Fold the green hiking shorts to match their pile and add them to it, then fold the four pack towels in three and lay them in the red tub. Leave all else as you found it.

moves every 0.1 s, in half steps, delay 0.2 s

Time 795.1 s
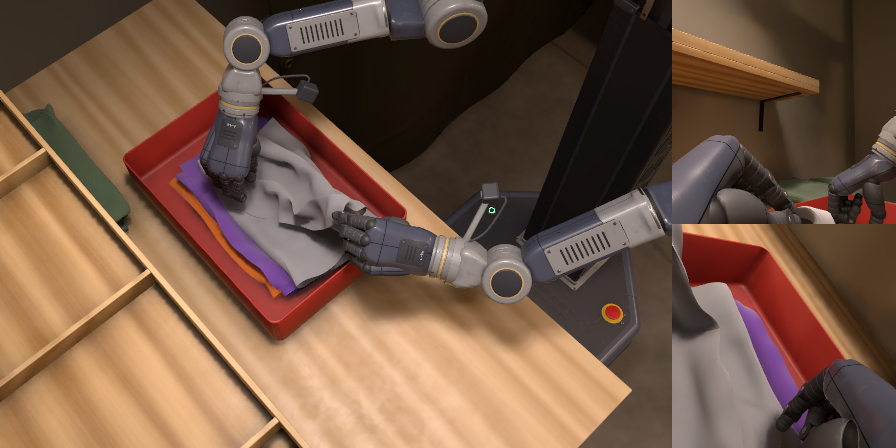C562 R454760406500600500468500405011t515528624i515565626m506544575r490540567l479539560e534708450 L494737378429543557567567532000t515457625i516445626m506455563r490457556l478458551e617709373

hold
hold
R503498501 Li511547468
R503500501
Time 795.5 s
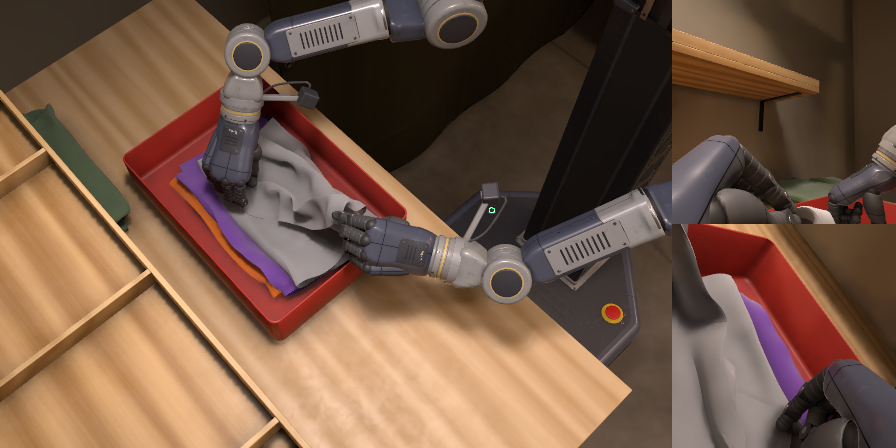C562 R454763406500600500468500405011t515528624i515565626m506544575r490540567l479539560e534708450 L494737378429543557567567532000t515457625i516445626m506455563r490457556l478458551e617709373

hold
R502500499502500499500
R500502500504500499500
R502504499504500499500
R502502499504500499500
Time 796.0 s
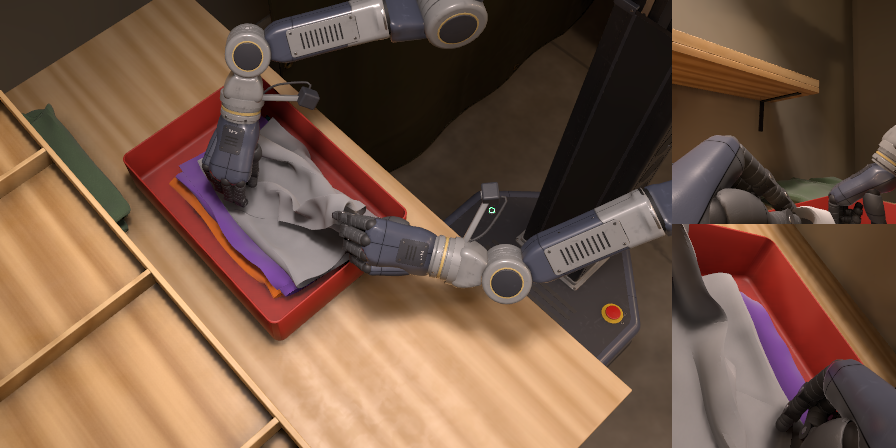C562 R454763406500600501468501405011t515528624i515565626m506544575r490540567l479539560e534708449 L494737378429543557567567532000t515457625i516445626m506455563r490457556l478458551e617709373

R502500499
hold
hold
hold
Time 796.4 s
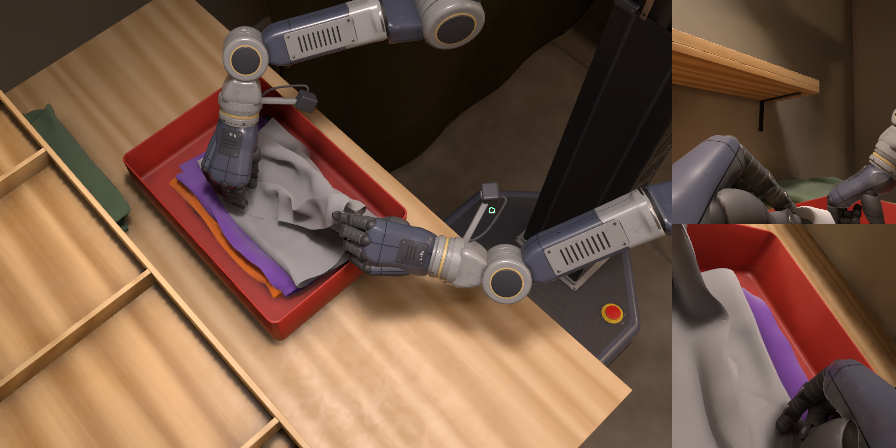C562 R454764406501600503468503405011t515528624i515565626m506544575r490540567l479539560e533708449 L494737378429543557567567532000t515457625i516445626m506455563r490457556l478458551e617709373

R501500497t500504500i500496500
R501500496t500505500i501495500
R500498494t500505500i501494500
R500498494t500505500i501494500
R501498496i500494500
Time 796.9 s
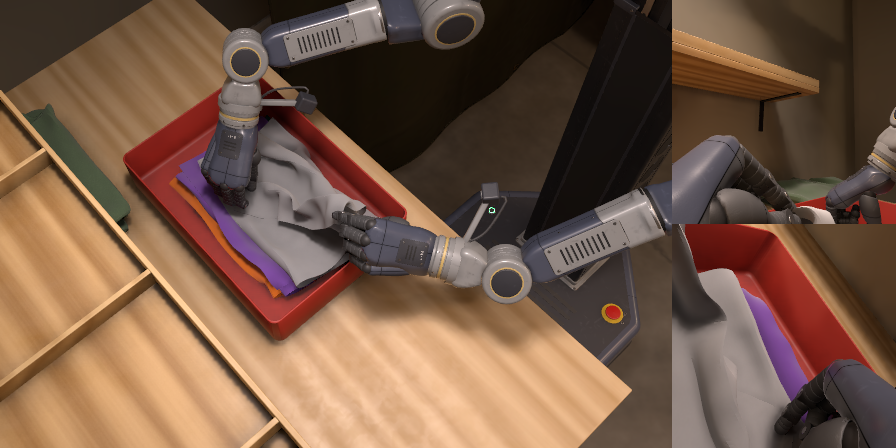C562 R454764405501600503468503405004t515533624i516561626m506544575r490540567l479539560e533708449 L494737378429543557567567532000t515457625i516445626m506455563r490457556l478458551e617709373

R501498496t499504500i500494500
R501498496t500504500i501494500
R501498496t500505500i501494499
Rt500505500i501494499 Li511547468
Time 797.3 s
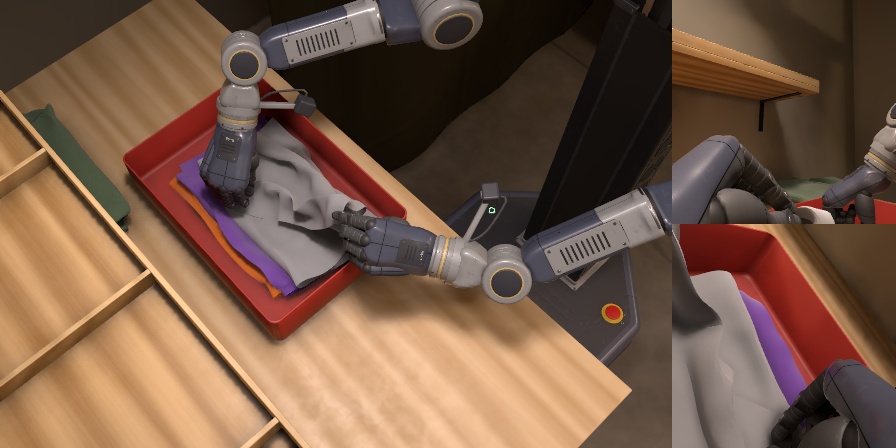C562 R454764404501600503468503405000t515537624i516554626m506544575r490540567l479539560e532708449 L494737378429543557567567532000t515457625i516445626m506455563r490457556l478458551e617709373

Rt500505500i501495499
Rt500507500
hold
Rt501511496i501492497r500500499l500500499
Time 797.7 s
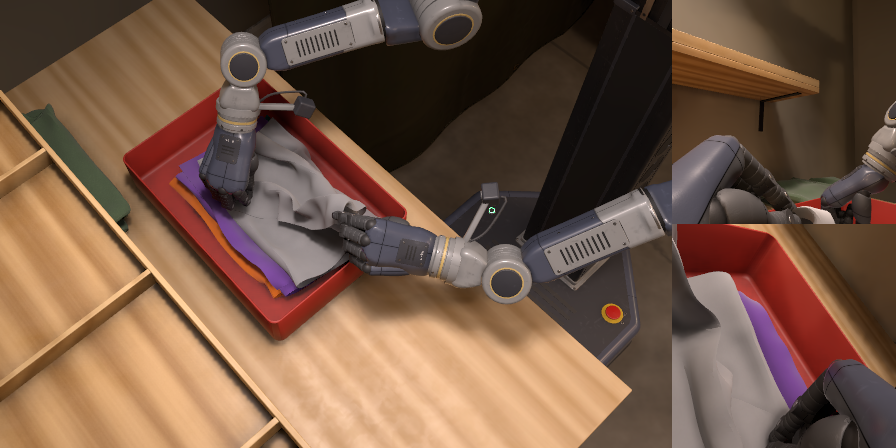C562 R454764403501600503468503405000t515540626i517551626m506544575r490540567l479539560e532708449 L494737378429543557567567532000t515457625i516445626m506455563r490457556l478458551e617709373

Rt503528488i505473487m500500497r500500497l500500498
Rt505541477i508460475l501500497
Rt507545472i510456469m500500497r500500497l501501497
Rt509545473m500500497r500500497
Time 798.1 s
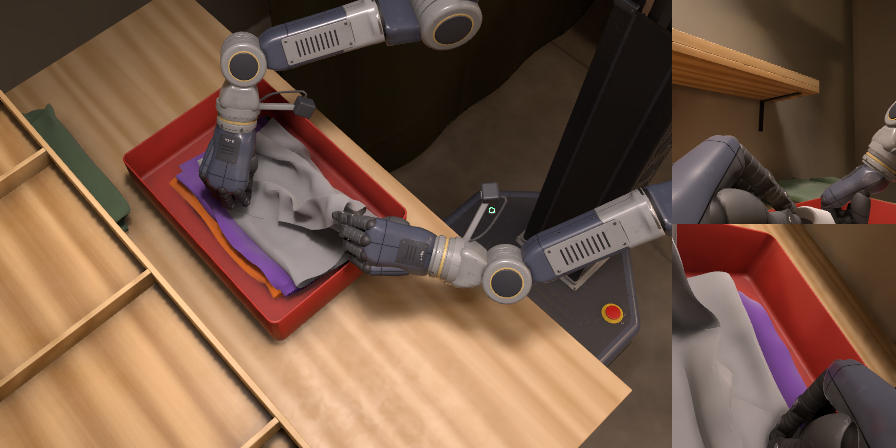C562 R454764403501600503468503405000t513543625i517550625m506544572r490540564l479539558e532708449 L494737378429543557567567532000t515457625i516445626m506455563r490457556l478458551e617709373

Rt511543474m500500497r500500497l501500498
Rt512532480i505477481m500500497r500500497l500500498
Rt507486505i496523511m500499499r500501498
Rm500497501r500501501l500500501
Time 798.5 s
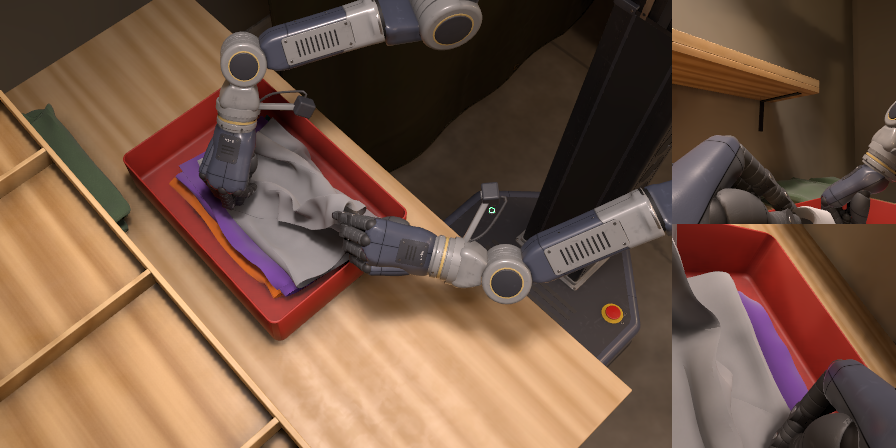C562 R454764403501600503468503405000t508557619i522525612m506547569r490540561l479540555e532708449 L494737378429543557567567532000t515457625i516445626m506455563r490457556l478458551e617709373

Rt507486504i497524511m500496502r500500504l500500503
Rt506489503m500498503r500500504l500499504
R503498501498500501500t504491502i500513505l500500502
R504494505492500503500t504486503i500517506m500500502r500500502l500500502
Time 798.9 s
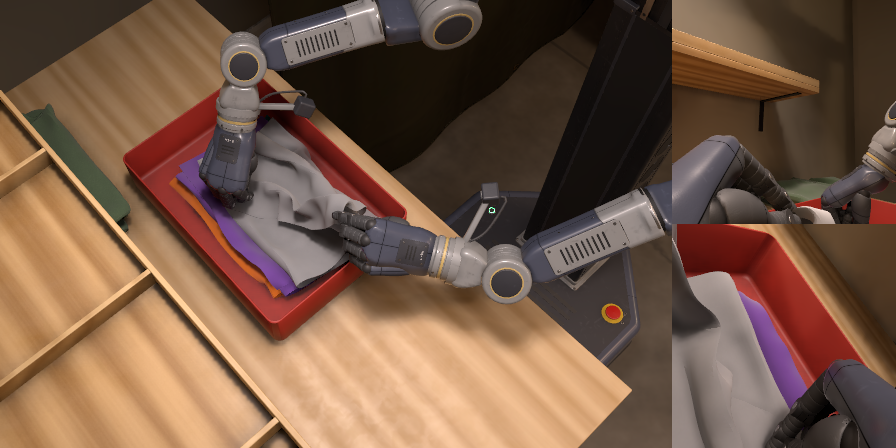C562 R454764403501600503468503405000t508549621i519541622m506544571r490540563l479539557e532708449 L494737378429543557567567532000t515457625i516445626m506455563r490457556l478458551e617709373

R503492509491500503500t504481503i499521505m500500502
R505494509t504480501i498521502r500500502
R505494507t502488500 Li511547468
R505496507i499506498
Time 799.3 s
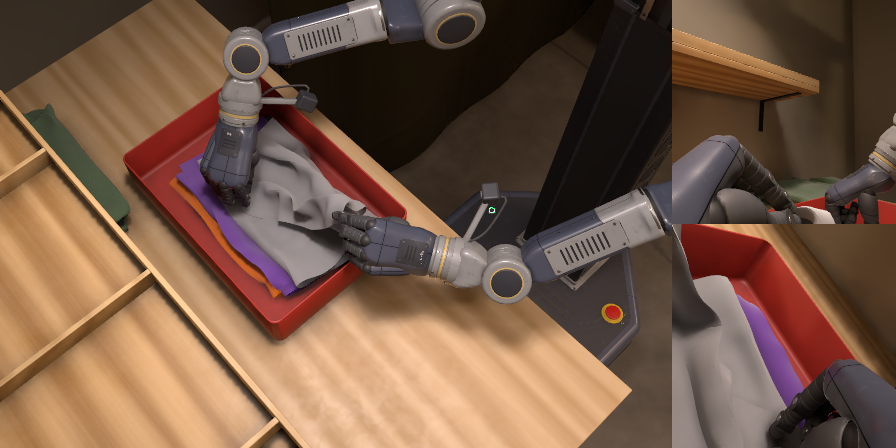C562 R454763404500600498468498405007t512531623i518562628m506544574r490540566l478539559e534708449 L494737379429543557567567532000t515457625i516445626m506455563r490457556l478458551e617709373

R505498507t501499501i499502499
R504500505
Rt501501501
hold
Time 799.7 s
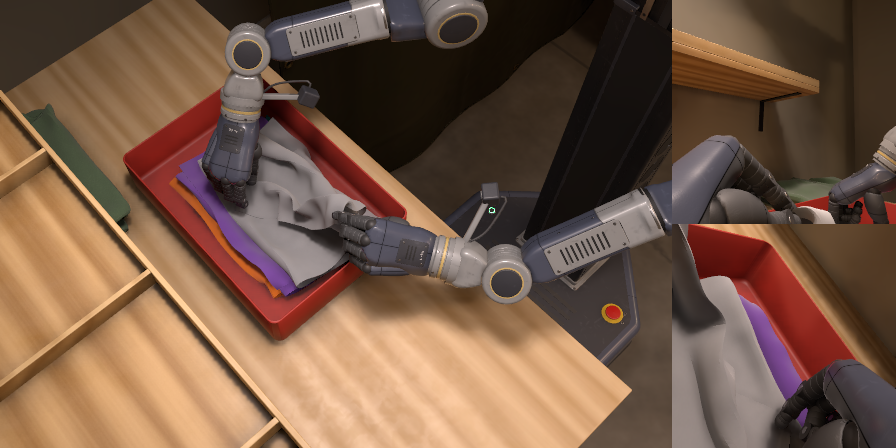C562 R455763406500600498468498405015t513525624i517568626m506544574r490540566l478539559e534708450 L494737378429543557567567532000t515457625i516445626m506455563r490457556l478458551e617709373

Rt502501500i499499499
Rt501501500
hold
R503500501i499500500
R503502501
R503506501
R502508499
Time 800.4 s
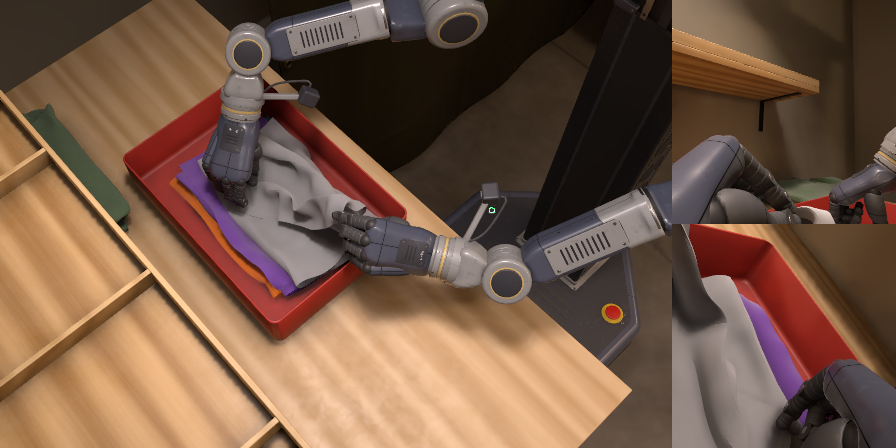C562 R455763406500600499468498405013t515527624i515567625m506544574r490540566l478539559e534708450 L494737378429543557567567532000t515457625i516445626m506455563r490457556l478458551e617709373

R500508500
R502506499
hold
R503502501
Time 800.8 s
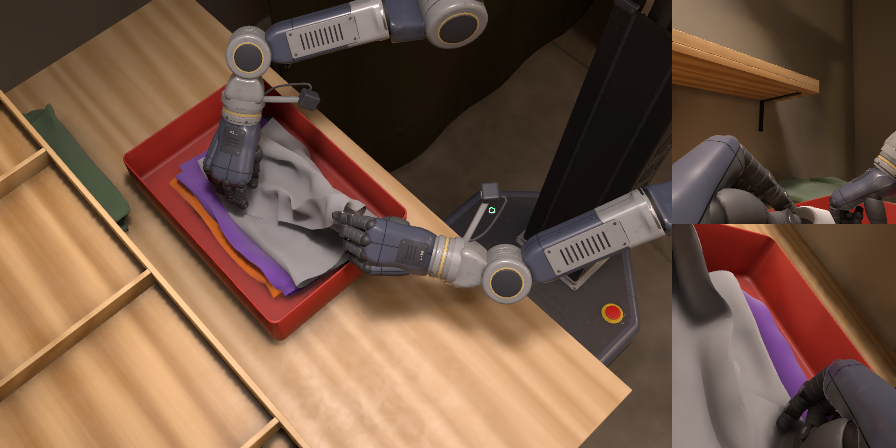C562 R454765406500600499468498405013t515527624i515567625m506544574r490541566l478539559e534708450 L494737378429543557567567532000t515457625i516445626m506455563r490457556l478458551e617709373

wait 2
Li511547468
hold
R502500499t500504500i500495500
hold
R501500497t500504500i500495500
R501502496t500504500i501495500
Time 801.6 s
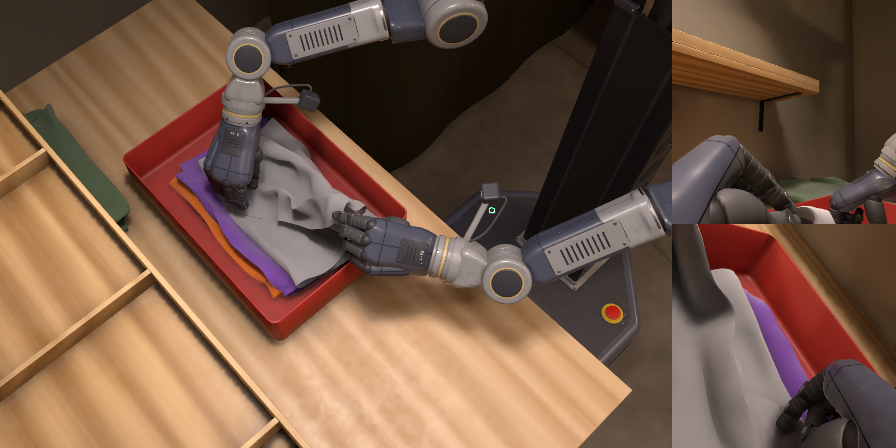C562 R455765406500600499468498405011t515528624i515565626m506544574r490540566l478539559e534708450 L494737378429543557567567532000t515457625i516445626m506455563r490457556l478458551e617709373

R500502494t500504500
Rt500505500
R501502496t501509497i501491497r500500499
R501502496t503524491i504476490m500500497r500500497l501500498
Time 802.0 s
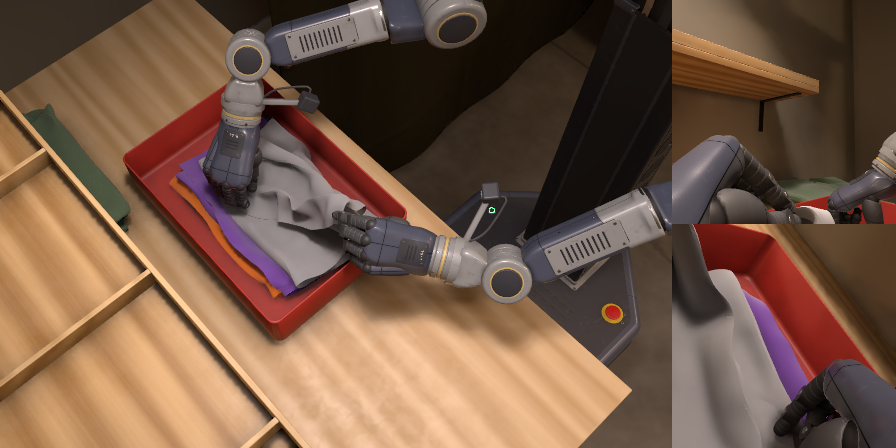C562 R454765405500600499468499405006t515530625i516560626m506544574r490541566l478539559e534708449 L494737379429543557567567532000t515457625i516445626m506455563r490457556l478458551e617709373

R501502496t504532485i506469484
Rt503524489i505477488m500500497r500500497l501500497
R502500499t502523490i504479489m500500497r500500497
Rt502520492i504481491m500500497l500500498
